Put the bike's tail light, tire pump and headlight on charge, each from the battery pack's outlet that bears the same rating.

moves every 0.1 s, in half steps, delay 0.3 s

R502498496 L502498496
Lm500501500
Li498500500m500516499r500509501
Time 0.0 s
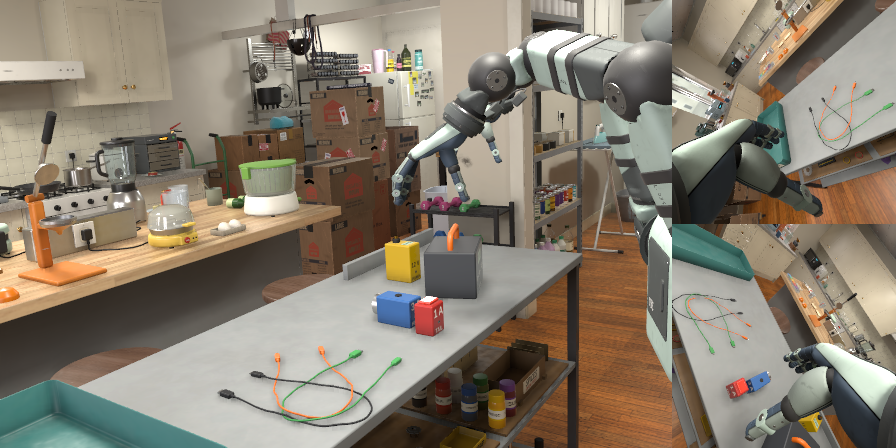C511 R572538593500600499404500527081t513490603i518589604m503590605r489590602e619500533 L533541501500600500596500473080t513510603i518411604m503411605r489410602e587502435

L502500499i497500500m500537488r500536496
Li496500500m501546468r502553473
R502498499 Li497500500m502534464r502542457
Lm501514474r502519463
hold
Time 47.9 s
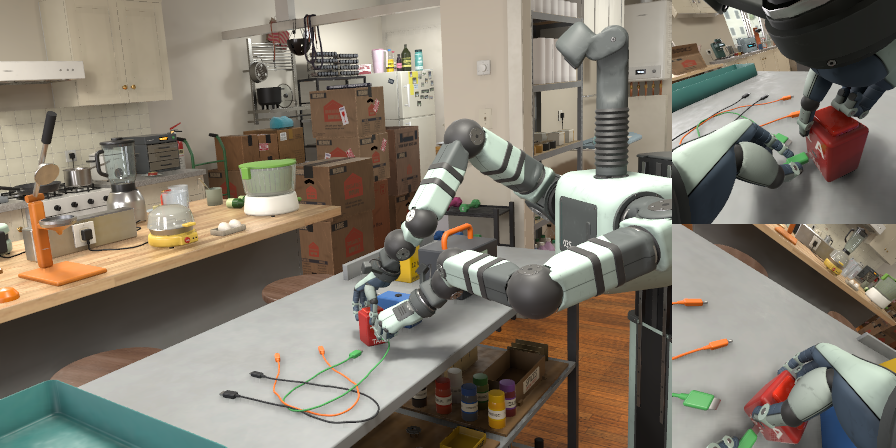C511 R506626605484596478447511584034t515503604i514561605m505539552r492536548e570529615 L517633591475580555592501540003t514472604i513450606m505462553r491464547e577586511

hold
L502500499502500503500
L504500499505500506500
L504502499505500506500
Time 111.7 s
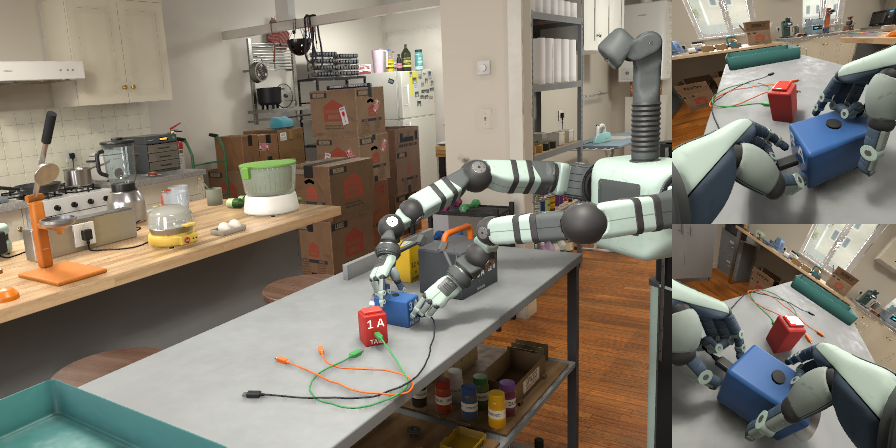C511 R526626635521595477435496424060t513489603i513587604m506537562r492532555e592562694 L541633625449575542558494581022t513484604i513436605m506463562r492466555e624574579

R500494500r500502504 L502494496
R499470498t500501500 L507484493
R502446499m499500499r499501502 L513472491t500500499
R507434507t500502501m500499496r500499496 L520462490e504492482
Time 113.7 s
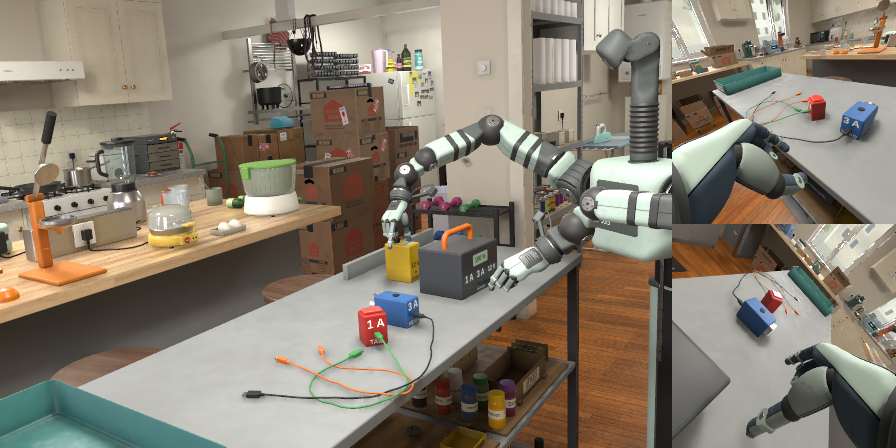C511 R538602697505600495436499423058t513492604i513587604m505536563r491534556e617533735 L586607589467576556587500550021t513484604i513437605m506463562r492466555e669564524

R520492589509498509500 L506498495
R517500571507498507500
R514506549505500504500
R510508527
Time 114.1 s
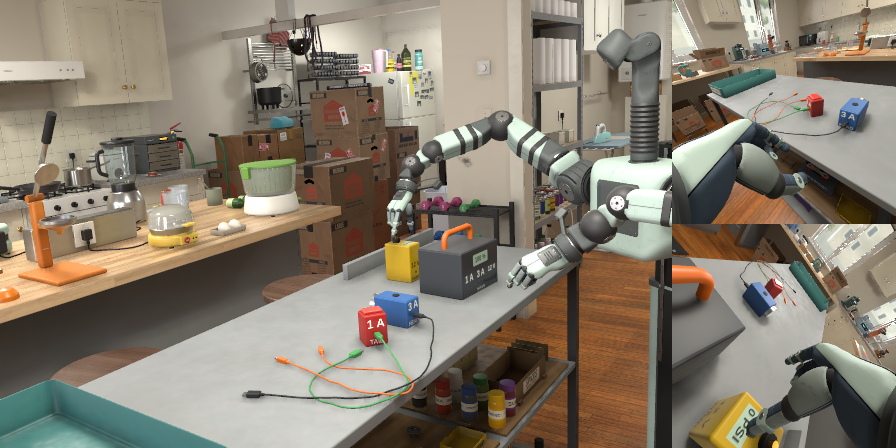C511 R543600718498600501437499422058t513492604i513587604m505536563r491534556e626531743 L591606585470576558589500545021t513484604i513437605m506463562r492466555e677565521

R505508511501500502500 L503500498500502500500
hold
hold
hold
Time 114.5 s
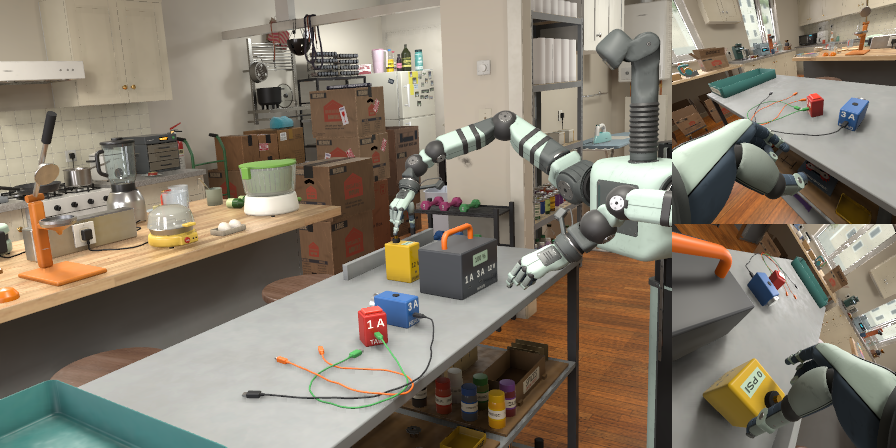C511 R544602725496600503438500422058t513492604i513587604m505536563r491534556e628532745 L591606585471576558589500545021t513484604i513437605m506463562r492466555e678565521

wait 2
R503500498 L504496499
L506496498
R503498498
hold
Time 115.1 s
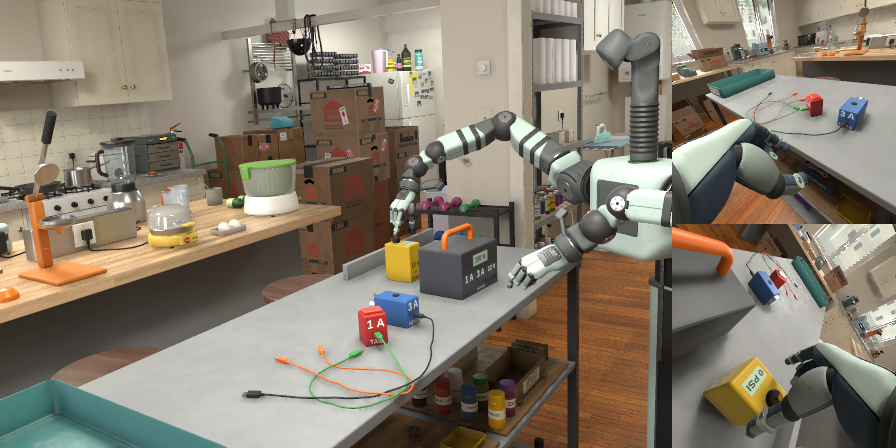C511 R544602725496600503438500422058t513492604i513587604m505536563r491534556e628532745 L591606585471576558589500545021t513484604i513437605m506463562r492466555e678565521

L503498500
Rt500502501i500498501
R505504496t500503501i500497501
R507514490
R511524485500502500500
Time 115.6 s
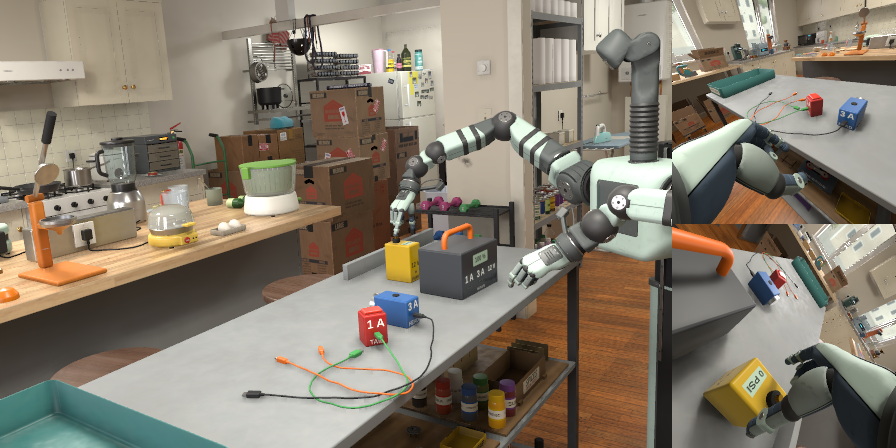C511 R545603725496600503438500422056t513492604i513586605m505536563r491534556e628532745 L592605585471576558589500545021t513484604i513437605m506463562r492466555e678564521

R513532483
R512538486501502502500
R507538493e491520509
R503530498
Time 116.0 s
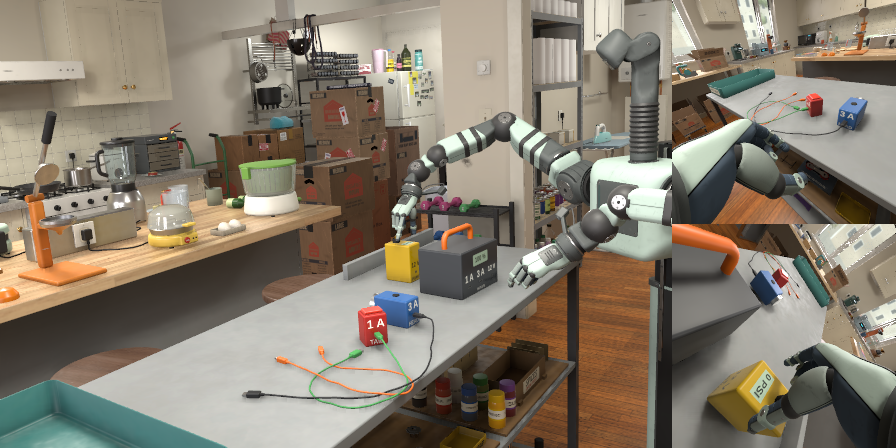C511 R546609721496600503437500423053t513495605i513584605m505536563r491534556e628533746 L592605585471576558589500545021t513484604i513437605m506463562r492466555e678564521

R503522500
R502514499500500500500
hold
hold
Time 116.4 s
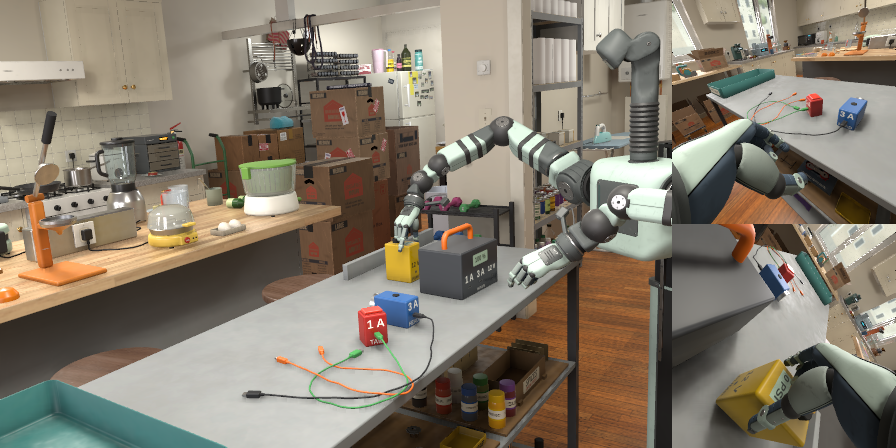C511 R547615721496600503436500423053t513495605i513584605m505536563r491534556e627537747 L592605585471576558589500545021t513484604i513437605m506463562r492466555e678564521

Rt500499500i500501500
Rt500502500i500498500
Rt500504500i500496500
Ri500496500
Rt500498500i500496500
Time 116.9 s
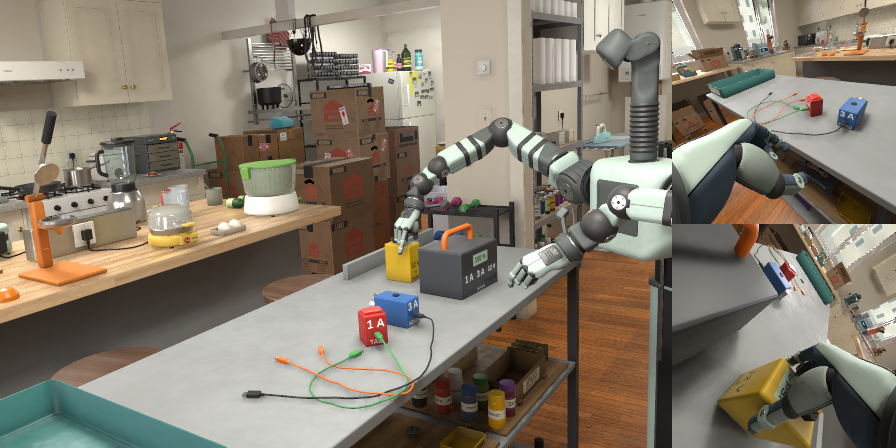C511 R547616721496600503436500423053t513494605i513584606m505536563r491534556e627537747 L592605585471576558589500545021t513484604i513437605m506463562r492466555e678564521

Ri500496500
Ri500496500
Ri500496500
Ri500496500
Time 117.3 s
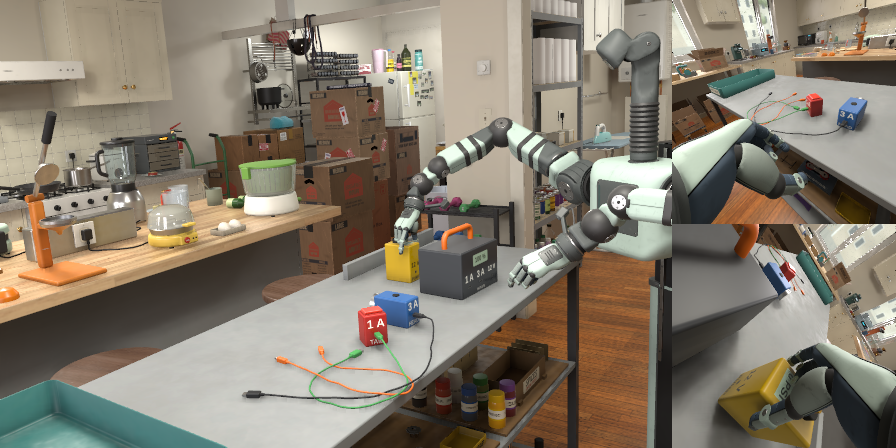C511 R546616721496600503436500423050t513494605i513577606m505536563r491534556e627537747 L592605585471576558589500545021t513484604i513437605m506463562r492466555e678564521

Ri500496500
Ri500496500
Rt500505501i500496500
Rt500520503i501483499m500500498r500500498
Rt501536500i503469493m500500497
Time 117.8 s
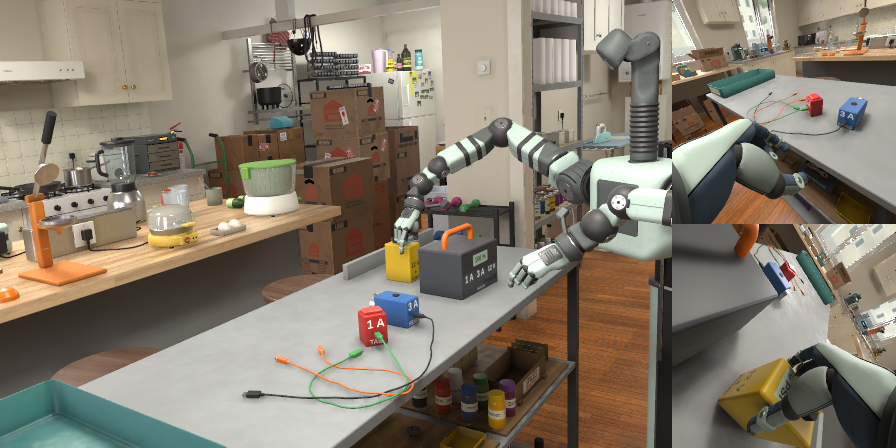C511 R546616721496600503436500423049t513493604i513573606m505536563r491534556e626537747 L592605585471576558589500545021t513484604i513437605m506463562r492466555e678564521

Rt502544496i504460487r500500497
Rt502540496m500500497
Rt502539493i504458484r500500498
Rt502538493m500500497r500500498
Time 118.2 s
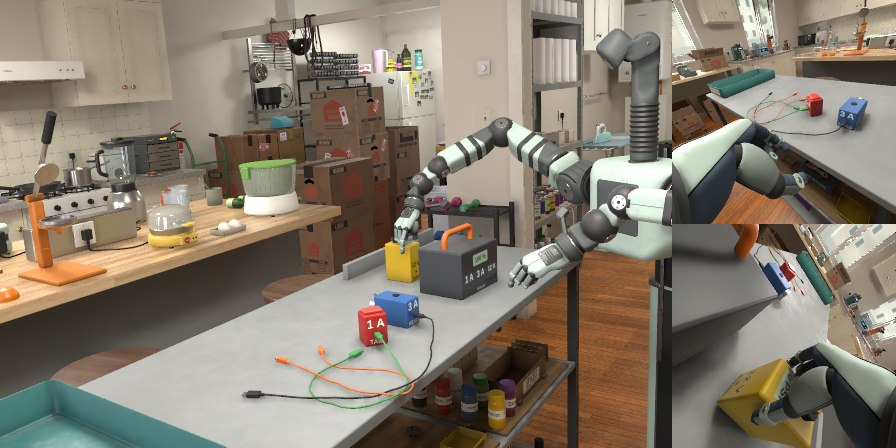C511 R546615721496600503436500423037t513504606i514570606m505537560r491534553e627537747 L592605585471576558589500545021t513484604i513437605m506463562r492466555e678564521

Rr500500498
hold
Rm500500498r500500498
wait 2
R503496500i505459485m500501498r500501498
R503492500
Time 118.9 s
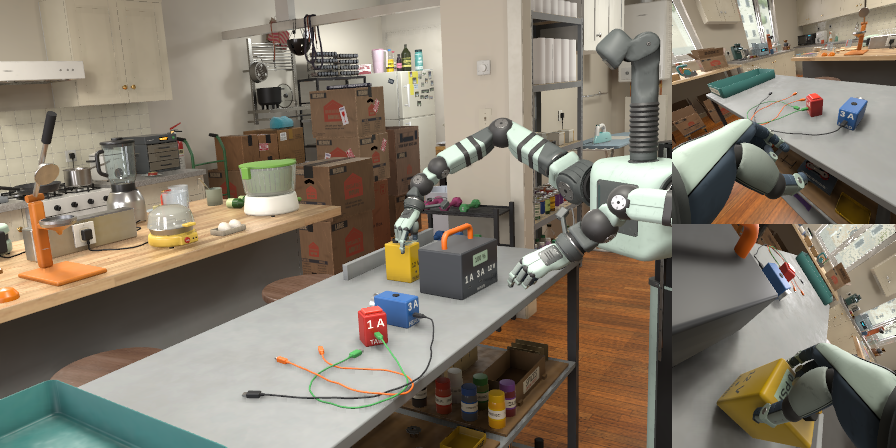C511 R547616721495600503436499423037t513503606i513569605m505537555r491534549e627537748 L592605585471576558589500545021t513484604i513437605m506463562r492466555e678564521

R500486493
R493480483500502500500
R483482463500504500500r500501499
R472486444501506502500
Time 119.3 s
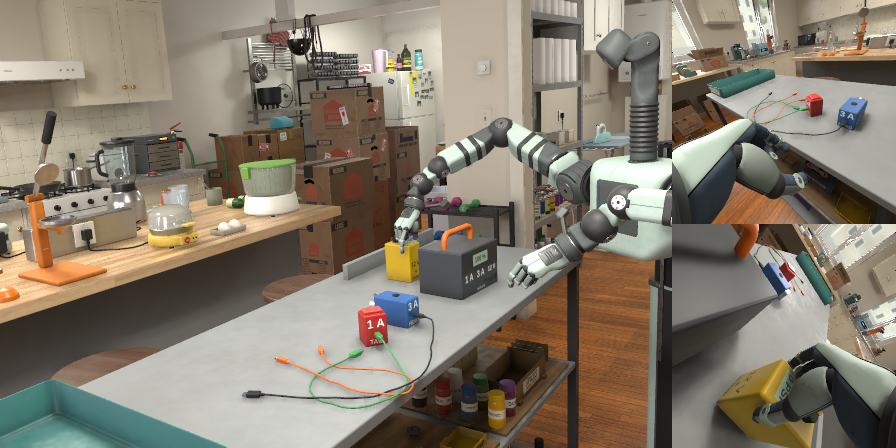C511 R546615720496600503436500423038t514503606i511569605m505538553r491535547e627537747 L592605585471576558589500545021t513484604i513437605m506463562r492466555e678564521

R464488433501508502500
R461490429501508502500t499539493
R460492428501508502500
R460492428500508500500
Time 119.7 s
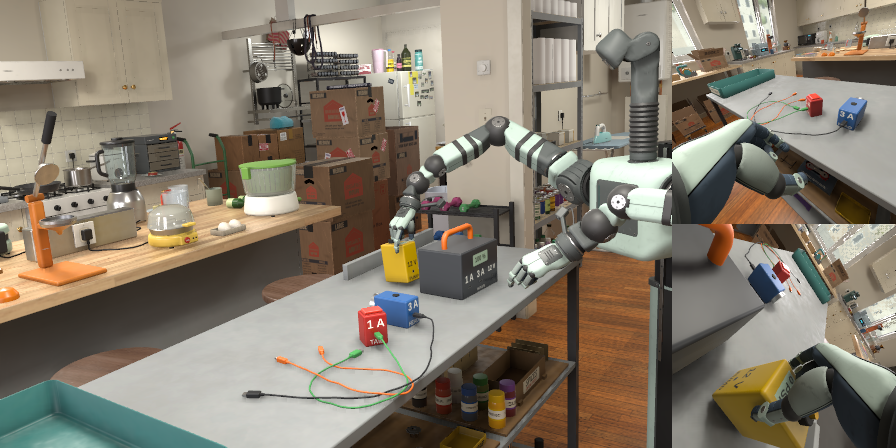C511 R539613708496600504432500426037t515503606i511569605m505538553r491536547e621535741 L592605585471576558589500545021t513484604i513437605m506463562r492466555e678564521

R461494429498508501500t498539493i507459485
R461494429500508503500
R468494429501508502500t497539493
R481494430501508502500
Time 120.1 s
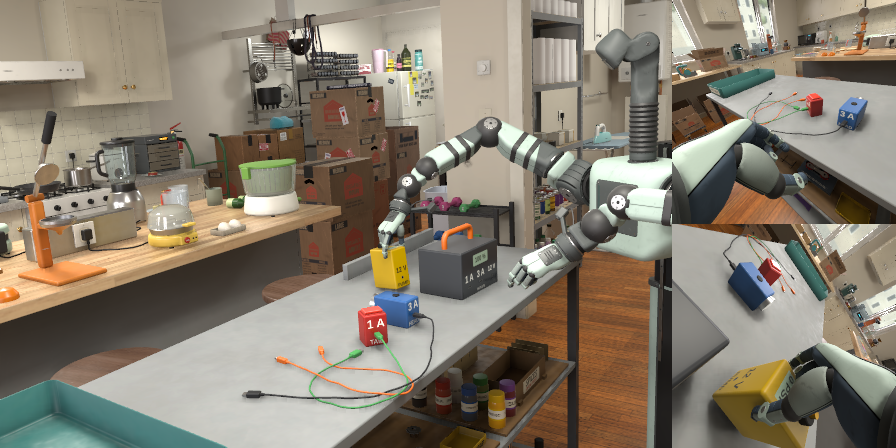C511 R531612695497600504428500430037t515503606i511569605m505538553r491536547e611535729 L592605585471576558589500545021t513484604i513437605m506463562r492466555e678564521

R504494433500508503500
R530494439500508503500
R549494442501508502500e506484488
R558494443501508502500t502538494e509482489
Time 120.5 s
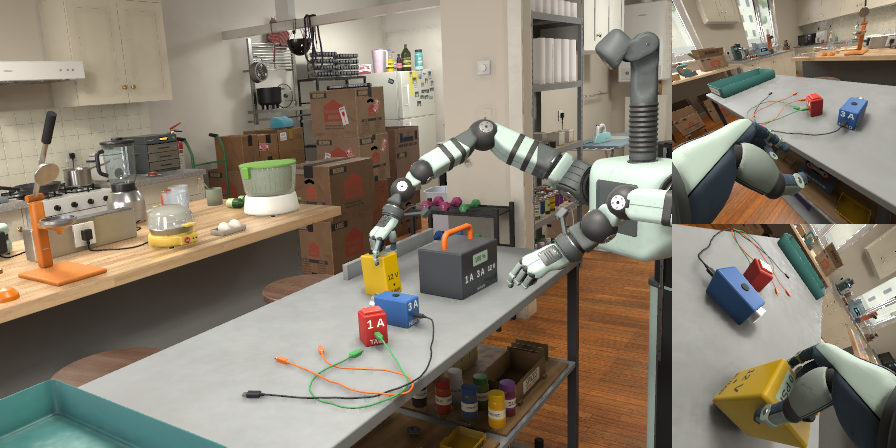C511 R526612680497600504424500435037t511503605i513569605m505538553r491536547e606535719 L592606585471576558589500545021t513484604i513437605m506463562r492466555e678564521

R561496444501510502500
R559496442501510502500
R558498443500508500500
R555500446500508500500t503538494
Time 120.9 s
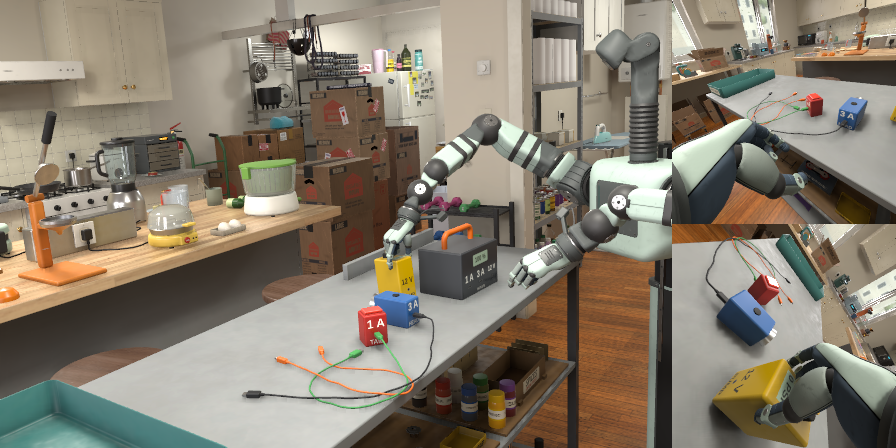C511 R537612667497600504420500440037t511503605i513569605m505538553r491536547e608530717 L592605585471576558589500545021t513484604i513437605m506463562r492466555e678564521

R546502457
R530506473501504502500
R517508485
R508508497
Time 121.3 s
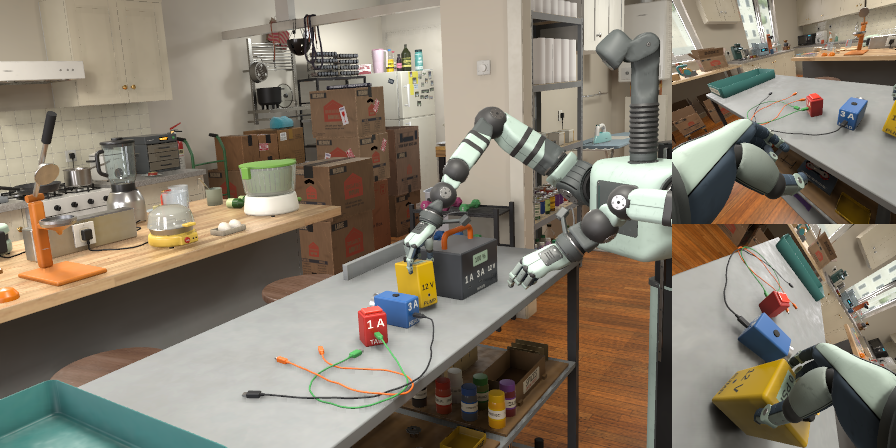C511 R549614654497600504416500445038t512503605i513569605m505538553r491536547e610526711 L592605585471576558589500545021t513484604i513437605m506463562r492466555e678564521

R504506502
R502504503
hold
Rt503539494
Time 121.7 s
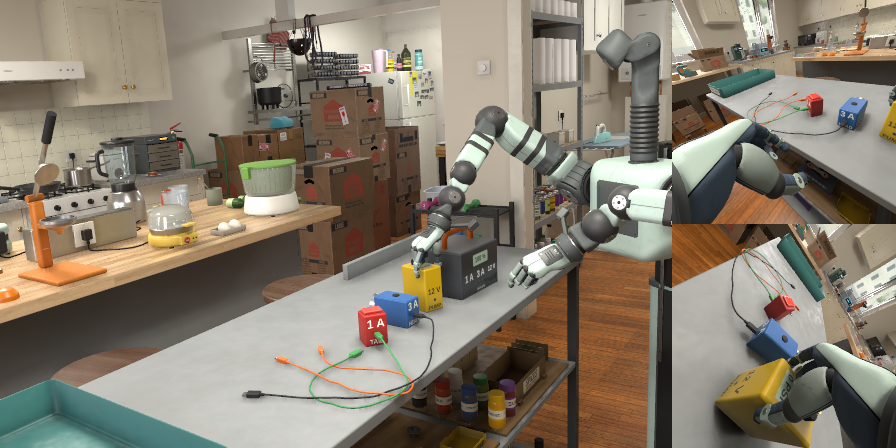C511 R550615653496600505416499446038t512503605i513569605m505538553r491536547e609526709 L592605585471576558589500545021t513484604i513437605m506463562r492466555e678564521

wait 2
R501502502t503528498i503470493 L494502495t500499500i500501500
Rt501508500i501491499 L485504483t500493499i500507499
Rt499500500i499500500 L473508470t500499500i500501500
R501502502500500497500t499500500i499501500 L462512461t501493499i501507499
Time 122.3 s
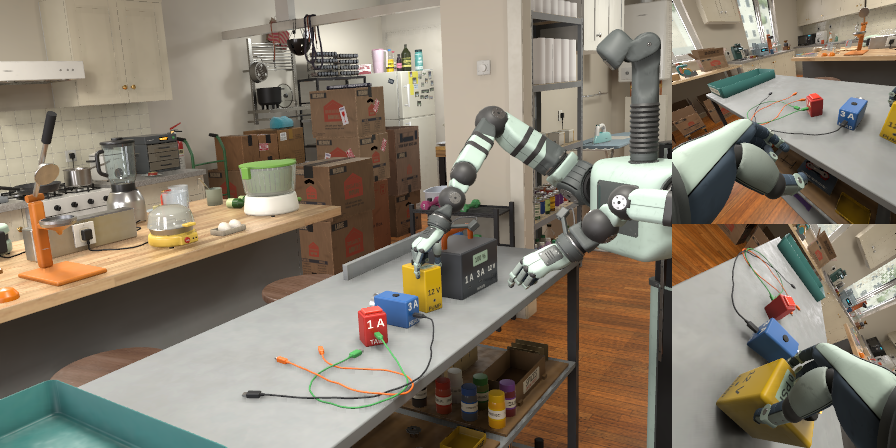C511 R550615653496600505416499446038t512503605i513569605m505538553r491536547e609526709 L592605584471576558589500545021t513484604i513437605m506463562r492466555e678565521

Rt500500501 L457516454t500502501i500498501
R501498502t500500501i500501500 L457516454
R503490500t500499500i500503500 L467510465e487514502
R503482500t500494499i500509500m500499503r500499503 L479506478
